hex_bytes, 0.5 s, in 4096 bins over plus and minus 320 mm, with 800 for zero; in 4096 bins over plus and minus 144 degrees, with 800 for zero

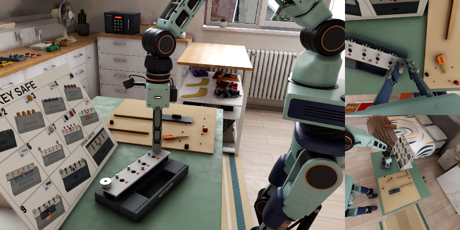R -26 400 727, 1 100 0, -4 0 100, 25. Base. Camera 476, 2 40 92, 100 -5 0

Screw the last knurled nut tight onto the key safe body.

7FB7FA801801806B5FE64800800800
